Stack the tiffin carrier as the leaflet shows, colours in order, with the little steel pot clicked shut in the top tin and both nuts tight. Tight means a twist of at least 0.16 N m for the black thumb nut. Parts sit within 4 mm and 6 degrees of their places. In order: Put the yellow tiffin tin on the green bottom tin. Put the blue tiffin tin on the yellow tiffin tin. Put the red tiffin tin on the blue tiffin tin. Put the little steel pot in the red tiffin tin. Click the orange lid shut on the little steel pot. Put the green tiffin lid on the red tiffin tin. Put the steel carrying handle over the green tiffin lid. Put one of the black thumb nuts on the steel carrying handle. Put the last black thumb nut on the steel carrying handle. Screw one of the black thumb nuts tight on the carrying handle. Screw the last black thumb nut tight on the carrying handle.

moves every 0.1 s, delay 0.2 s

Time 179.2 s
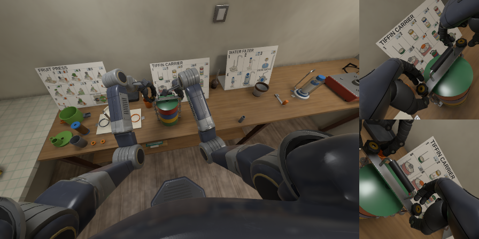C557 R499623372512599510451497587034t515523624i524571626m506571625r490541563l478540557e534619290 L460623366522597496483500402034t515478625i523429626m506429625r490459563l479461558e452614278

R502499502488481512500r500499501l500500501 L501500497500451500500
R501499501490481509500r500499501 L501499498500451500500
R500499501493485505500t500507501i500491500m500492500 L502498499500462500500t500491499i500511499m500508500e521489508
R500499500497493502500t500511501i500488500m500488500 L501499498500482501500t500497499i500503499m500501500
Rt500510500i500493500 Lt500493499i500504499m500502500r500500499l500500499
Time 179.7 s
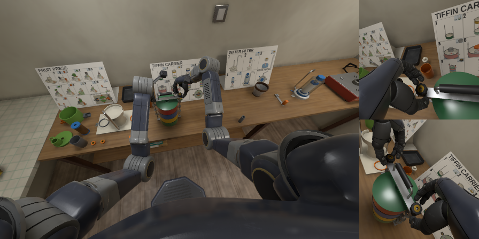C557 R499623373487598486423499563034t515523624i524571626m506571625r490541566l479539559e536612301 L460623366517597516570500429034t515478625i523428626m506429625r490459566l479461559e462616272

Rt500499499i499498499 L499499498500499500500t500502500i500505500r500501500l500500501
R499500498500512500500t500507497i499494498m500498498r500500499 L499499499500511500500i500504500m500500501l500500501
R500500497500532500500t501513497i499492498m500497498r500500497l500500497 L499500500499532500500t500499500i500499500m500501500
R501499496500545500500t501514497m500497498l501500497 L498500500499546500500t500493499i500500499m500503499r500500499l500500498
R500499496500549500500t502514497m500496498r500500497 L498499500501550500500t501487497i499504498m500506497r500500497l501500497
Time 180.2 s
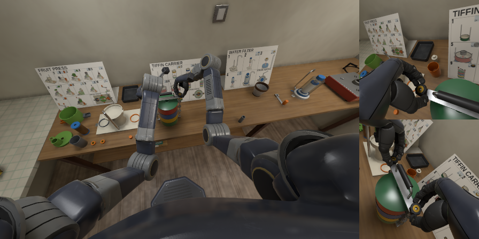C557 R499623373485597483423500564022t515526625i524563626m506562626r490540566l479539559e536612301 L460623365515597518577500436025t515474624i524436626m506432625r490460566l479461560e464615272

R500500497500550500500t503513496i498492497m500494497r500500497l501501498 L498499501501550500500t501486497i499506499m500506498
R499500498500550500500t504514496i498491497m500493497l500500498 L498498502501550500500i499505499m500506498r500500497l501499497
R499499498500550499500t505515496r500500497l500500498 L499499502501550500500r500500497
R499499498500550499500m500494498l500500498 L500499502500550500500i500506498m500507498r500500497l500500498
R499499498500538500500t502508498i499496499m500497499r500500499l500500499 L500498501500539499500t500494498i500503499m500503499r500500499
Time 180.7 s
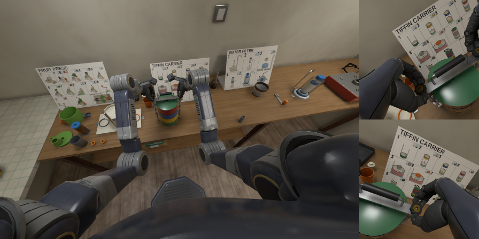C557 R500623373477597501505500600020t513528624i524563626m506563625r490540561l479540555e531620287 L460623366522598499495500400019t516470624i523437625m506434625r490460563l479460557e454615277

R499499499500518500500t499500500i499500500m500501500r500500501l500500501 L500498500501519499500t500499500i500499500m500499500r500500502l500500501
Rt499498500i500501500m500502500 Lt500501500i499498500m500498500r500500502
Rt500498500i500503500m500503500 Lt499502500i500497500m500497500
R500499499t501497500i500504500m500504500r500500501 L501499499500499500500t499503500i500496500m500496500
Rt502495500i500508500m500506500r500500502l501500502 Lt500503499i500496500
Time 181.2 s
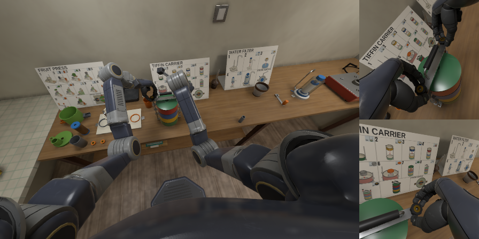C557 R500623372481597513556500583023t512526624i524564626m506564625r490540560l478540555e525619286 L460623366518598488443500418022t517472624i523435625m506433625r491460562l479460556e448608286

R500500500500489500500t502496500i500506500l500500502 L499500499500489500500
R501500500500468500500t501499500r500500502 L499500497500468500500
R502499500500454500500r500500502l500500502 L501499496500454500500t500501500i500498500r500500501l500500501e520520473
R502499500500450500500i499500500r500500502 L502499496500451500500t499502500r500500502l500500502e522516475
R501499501501450500500r500500502l500500502 L501499496500450500500t499502501
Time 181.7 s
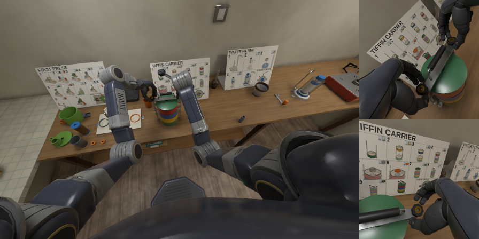C558 R500623372479597508535500593035t514521624i524572626m506570625r490540563l478540557e528620286 L460623366521597492464500407030t517475624i523431625m506430625r491460562l479460556e450612281

R500499502501450501500r500500502 L500500498500450500500r500500502l500500502
R499499502500450501500 L501500498500450500500m500499500
R498499502500450501500l501499501 L501500498500450500500t499500500l500501501
R499498500501462501500t501509500i500490500m500492501 L501499498500461500500t499492500i501507501m500508501r499499501l500501501
R500498499501482501500t501503499i500497499m500499500 L501498498500482501500t499488500i501510500m500511500
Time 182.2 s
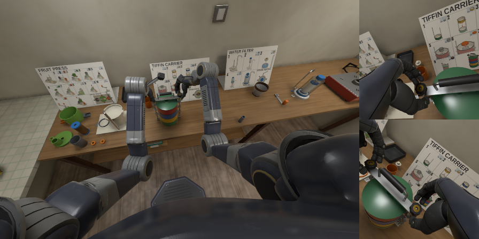C557 R499623373482597487444500583035t514522625i523572626m506571625r490540566l478540559e535616296 L460623366519597512555500417033t516478624i523429625m506429625r491460565l479460559e461617272

Rt501508499i500495499m500497499r500500499l500500499 L500499498500496501500t500494500i500506500m500505500
Rt499500500i500494500m500494500r499500500l500501500 Lt501497499i499499499m500500498r500500499l501500499
R500499498500511500500t500498500i500496500m500496500l500501500 L500500498500511500500t501493497i499500499m500503497r500500497l501500497
R500500498499532500500t500498500i500501500m500496500 L499500500500532500500t501490496i499503498m499505497
R501500496499546499500t501505499i500497499m500499499 L498499500500546500500t500492497r500500497l501500497
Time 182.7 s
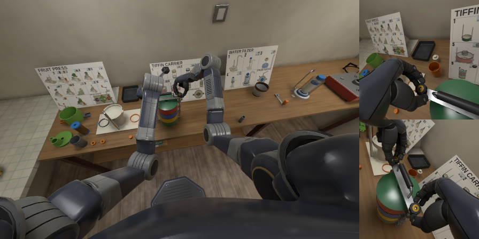C557 R499622373486597482419499558024t515527624i524565626m506565625r490540566l479539559e537611303 L460623366513597519581500441023t515472625i524435626m507433626r490460566l479461559e465614273

R500499496500549500500t501511498i499494499m500497499r500501498l500500498 L498498500500549500500t500490497i499507498m500507498r500500497
R499499497500550500500t502515497i499491498m500495498r501500497 L499498501500549500500t500489497l501500498
R499499497500550500500t503515496m500494497l501500497 L500498501501550500500m500507498r500500497l500500498
R499499497500549499500t504515496m500493497r500500497 L500498501501550500500i500506499l500500498
R498499498500550499500r500500497l501501498 L501498502500550500500t500488497i500505499r500499497l500500498
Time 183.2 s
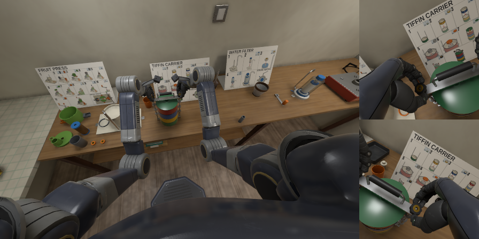C557 R500623373477597498495501600020t513527624i524562626m506562625r490540564l478540558e532620287 L460623366522598500505499400021t515470623i523435624m506434625r490460561l479461555e454615276

R498498499501539499500t502507499i499496499m500497499r500500499 L501498501500539499500t500494498i500502499m500503499r500500499l500500499
R498498499501518500500t500499500i500499500m499500500r500500502l500500501 L500498500501518499500t500499500i499499500m500499500r500500501l500500501
Rt500498500i500501500m500502500r500500502 Lt500501500i499498500m500498500
Rt500497500i500503500m500503500 L502498498501501500500t500502500i500497500m500497500
Rt501497500i500504500m500504500 Lt500502500i500497500m500497500r500500501
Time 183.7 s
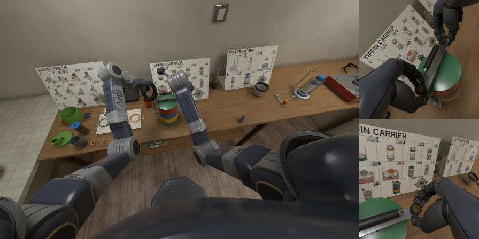C557 R500622372481597513556500583021t513526624i524563626m506562625r490540562l479540556e526619286 L460623366519597487444500417022t515472624i524435624m506434625r490460559l479461553e448608286

Rt501495500i500508500m500506500r500500501l500499501 Li500498500
Rt501498500m500506500r500500502
Rt501500500l500500502 L500500499
Rt501501500l500500502
R501499498t501501500r500500501 Lt500500499
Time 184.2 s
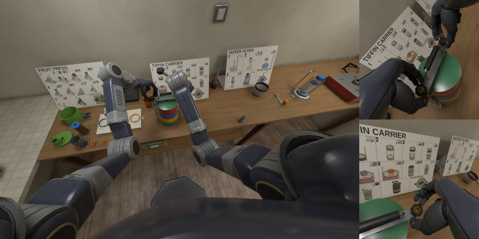C557 R499622373481597513556500583034t513521624i524570626m506569625r491540564l479539558e525618287 L460622366519597488443501418029t515475624i523432625m506430625r490460560l478461554e448608286

hold
hold
hold
hold
R501500500499479499500 L499500499499479500500
R501501501499458499500 L497500499499458500500e518518477
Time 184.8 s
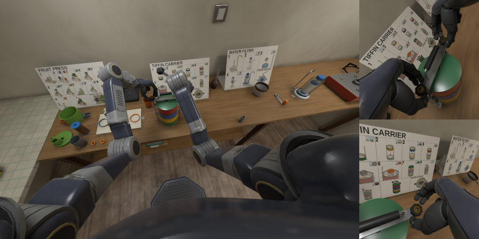C557 R500622372481597513556500583034t514522624i524572626m506571625r491540566l479539560e525618287 L460623366519598488443501418029t515475623i523432625m506430625r490460560l478461554e448608286

R502500501500451500500 L499500498500452500500
R502499501500450501500 L501499497500451500500t500501501i500499500m500499500r500500502l501500502
R501499502500450501500 L501499497500451500500t500502501i501498500r500500503l501501502
R499499502500450501500e507487526 L500500498500451501500t500502501i501498501r500499503l501501502
R498499501500450501500 L500500498500451501500r500499503l500500502
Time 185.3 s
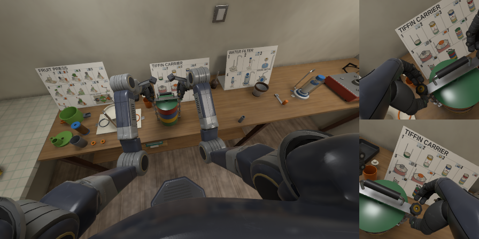C557 R500623373479598492471501596035t515522624i524572626m506571625r491540566l479539560e533618292 L460623366522597505527499404031t515476624i523431625m506429625r490460562l479461556e457617274

R499499501501453501500t500504500i500494499m500497500 L501499498500455500500t500496500i500502500m500503500r500500503l500499503
R500498500501471501500t500511500i500487499m500489500 L501498498500472501500t500489500i500511500m500511500
Rt500511500i500489500m500489500 L501499498500490501500t500494500i500506500m501506500
R499499497500499500500t501503500i499500500m500500499 Lt501497499i499500500m500498500
R499500498500503500500t502507497i498498498m500503499r500501498l500500498 L499500498500503500500t502493497i499499499m500499498r500500497l500500498
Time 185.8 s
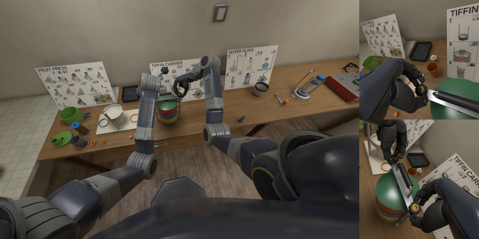C558 R499623373487597482419500559023t514527625i525565626m506564625r491540566l479539560e536611303 L460623366514598517578500438022t514473625i524435626m506435625r491460566l479461559e464614273

R500500498500520500500t502510496i498496497m500501498r500500497l501500497 L498500499500521500500t502489496i499503498m500503497
R500499498500539500500t502504498i499497499m500501500 L498499500500539500500t501492498m500502499r500500497l501500497
R500499497500548500500t501502499r499500497l501501497 L498499500500547500500t499493499i500506499m500503500r500500497
R499499497500549500500t502504499m500501500r499500497 L498499501500549500500t499492499m500504500l501499498
R499499497501549499500t502507499i500497499m500499500r500500497l500500498 L498499502500548499500t499490498i499506499m500505499r499500497l500500498
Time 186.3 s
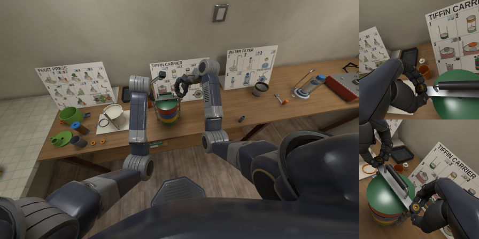C557 R500623373481597488449501586023t514528623i523566625m506565624r491540563l479539557e535615297 L460623366519598510548499412021t516470623i523434625m506434624r491460563l479461557e460616272

R499499498501549499500t503509499i500496499m500498500r500501497l500500498 L499499502500548499500t500489497r499500497l500500498
R499499498500549500500t503510498l500500498 L500499501501549499500t500487496i499508498m500506498l500500498
R498499498500545500500t502507498r500500498 L500499501501545499500t500490498i500506499m500504499
R498498499501528499500t501502500i500498500m500500499r500499501l500500501 L500499500500528499500t500497500i500502500m500501500r500500501l500500501
R499499500501510499500t500498500i500501500m500501500 L500499499500510500500t500501500i500499500m500499500
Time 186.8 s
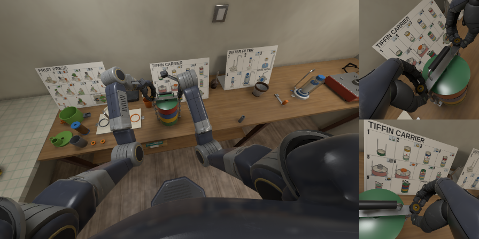C557 R500623373479597508538501592021t514529624i524566625m506564624r490541559l479540553e529620287 L460623367520597490459499409020t516470624i524435625m506435624r490460559l479460553e450612282

Rt500497500i500502500m500503500 Lt500502500i499498500m500498500
Rt501496500i499503500m500504501 Lt499503500i499497500m500496500
R500499499t501498500m500503500 Lt499504500i500496500m500496500
R500499499500497500500 L500500499500496500500
R500500500499479500500t501499500i500502500m500502500r500500502l501499502 L500500499500479500500t500503500r500500502l500500502e511510488
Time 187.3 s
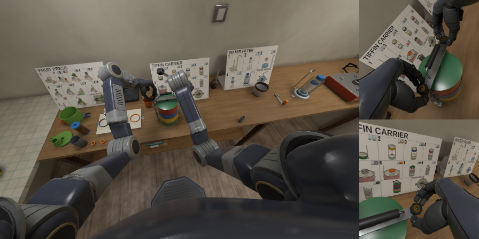C557 R500623373481597512553500585029t513525624i523568625m506568624r490540560l478540554e525619287 L459623367518597487444500417027t516474625i523432626m506432625r490460560l478460554e447608286

R501500500499461500500m500502501r500501503l501499504 L500499497500461500500t500502500r500499504l501501504
R503499500500453500500t501498501m500502501r500500504 L501499496500453500500m500499501
R502499500500451501500r500501503 L502499496500452500500r500499503l500500502
R501499502500451501500r500500502l500500502 L501499497500452500500r500500502l500500501
R500499502500451501500r500500502 L500500498500451501500r500500502l500500501
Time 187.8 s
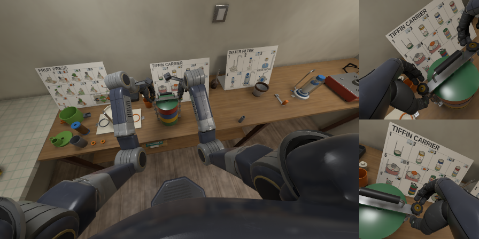C557 R500623373479598498497501600033t514523624i523571625m506570625r490540564l479539558e531620288 L459623366523597499500499400033t515477625i524429626m506429625r490460564l479461558e453614278

R499499502500451501500m500501500 L501500498500451501500
R499499501501455501500t501506500i501496500m500496500 L502499498500455501500t500495500i500505500m500505500
R500498499501472501500t501512500i501489500m500489500 L501498498501472501500t500491500i500509500m500509500
Rt501506499i500498500m500498500 Lt500494499i499503499m500503499
R499499498t500501500i499500500m500498500 Lt501490498i499503499m500503498r500500497l500499498
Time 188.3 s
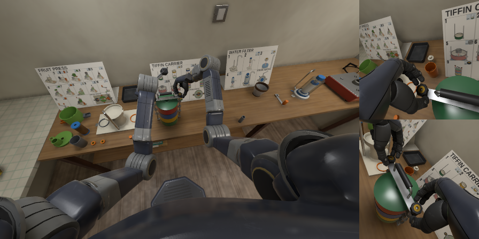C557 R499623373487598482421501562028t515525625i524568625m506569625r490540566l479539560e536612301 L460623366515597517576500435028t515475625i524432626m506432626r490460566l479461559e463615273

R499500498500503500500t500505499i499496499m500498499 L499499499499503500500t501486496i499504498m500504497l501500497
R500500498500520500500t501511497i499492498m500494498r500500497l500500498 L498500500499520500500r500500497l501499497
R501499498500539500500t501516495i499490497m499493497l501500497 L497500501500539500500t501487496i499507498m500506498r500500497l501499498
R501499497500548500500r500500497 L498499500500547500500r500500497l501500498
R500499497500549500500t502514496r500500497l501501497e487514473 L498499500500549499500t500488497r500500497l500500498
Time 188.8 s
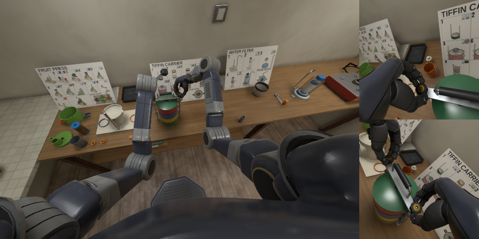C557 R500623373484597485434501575021t515530624i524566626m506564625r490540564l479539558e536613300 L459623366517598513563499423020t516471624i523435625m506435624r490460563l479460556e462615273

R500499498500548499500m500495499 L498499501500549499500t499488497m500505499r500500497l500500498
R500499498500548499500r500500497l500500498 L499499501501549500500
R499499498501549500500t504514496r500500497l500500498 L500499501501549499500r500499497l500499498e484481527
R499499498501545500500t503511497i499493498m500497499r500500498 L500499501500545499500t499491498i500505499m500504499r500499499
R500498499500528499500t501504499i500498499m500499499r500500501l500501500 L499499500500528499500t499497500i500502500m500501500r500500501l501500500
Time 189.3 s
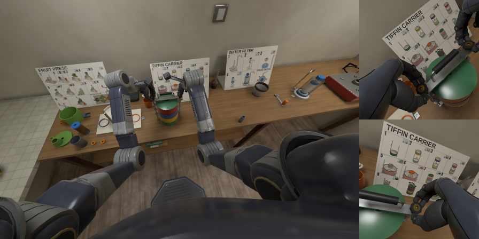C557 R500623373478597504521501598019t514530624i524565625m506563625r491540560l479540554e530620287 L460623367521598494476499403020t517471624i523435625m506436624r490460559l479460553e452614279

Rt500499500i500501500m500501500l500500501 L499499499501510500500t500501500i500499500m500499500l500501501
R501499499499502500500t500498500i500503500m500502500 L500499498501502500500t500502500i499498500m500498500
Rt500498500i500504500m500504500r500500501 Lt500503500i499497500m500497500l500500501
R500499499500500500500t500497500i500505500m500505500l501500501 Lt500504500i500497500m500496500
Rt501495500m500505500r500500502l500500502 Li500497500
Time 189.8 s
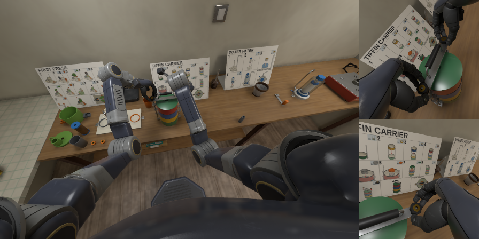C557 R500623373481598511553500585024t513527624i525567625m506564625r491540560l479540554e525618287 L459623367519597488445500417025t517473625i523432625m506434625r490459559l478460553e448608286

Rm500504501l500500503 Lt499503500i500499500r500500501l500500501
Ri499500500r500500502 L501499499m500499500r500501503l500501503
Rr499500502l500500502 Li500499500m500499500r500502503l500501504
Rt501500500 L502499499t499501500r500501503l501501504
Rr500500502l500500501 Lm500499500l500500502
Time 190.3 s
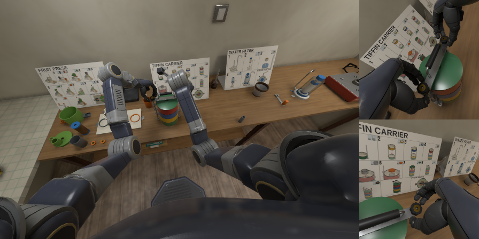C557 R500623373481598511553500585034t514522624i524571625m506571625r491540563l479540557e525618287 L459623367519597488445500417032t516477625i523430625m506430625r491460561l478460556e448608286

Rr500500502 Lr500500502l500500502
Rl500500501 Ll500500501
L500499498r500500502
R500500499500489500500l501499501 L500499498500489500500r500499501
R500501501500469500500 L500500497500470500500
R500500502501455501500 L501500496500457500500r499499501
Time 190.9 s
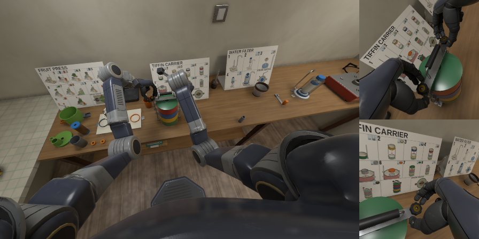C557 R500623373481598511551500586034t515522624i524571625m506571625r490540566l478540559e525618287 L460623367519597488447500415034t515478625i523429625m506429625r491461565l479461559e448608286

R501499501501451501500 L501499497500452500500
R501499501500451500500 L501499497500452500500
R500499502500451500500 L501499498500452500500
R499499502500451501500 L501500498500452501500
R499499501500451501500 L501500498499452501500
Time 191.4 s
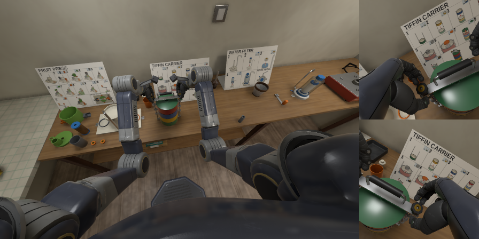C557 R499623373481598491460501592034t515522624i524571625m506571625r490540566l479539560e533617293 L460623366522597508536500407034t515478625i523429625m506429625r490460566l478461559e458617273

R499498500500462501500t500509500i500492500m501491500 L501499498500463500500t500491499i500508500m500508500
R500498499500483501500t500512500i500489500m501489500 L501498498500483501500t500488500i500511500m500511500
Rt500502500i500499500m500499500 Lt500497500i500503500m500502500
R499499498500499500500t500505498i500500499m499500498r500500499l500500499 L498499498500499500500t500496498m500498499r500500499
R499500498500510500500t501510496i499497498m499497497r500500497l500500497 L498500499500511500500t501491497i499500499m500501498r500500497l501500497
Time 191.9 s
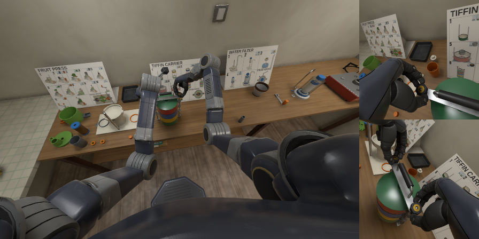C558 R499623373487597482419500559021t515528625i524565626m507563626r490540566l479539560e536610303 L460623366514597517578500437021t515472625i524436626m506435626r490460566l478461559e464615273

R500499498500531500500t501513496i499494498m500494497l501500497 L498500500499531500500t501487496i499504498m500504498
R500499497500545500500m500495499r500500497 L498499500500544500500r500500497
R499499497501548500500i499494499r500500497l501501497 L497499500500548500500t500488497i500506499m500506499r500500497l501499498
R499499497501548499500 L497499501500549499500t499489497l501499498
R500499497500549499500t503512497m500495498r500500497l500500498 L498499502501549499500r500500497l500500498
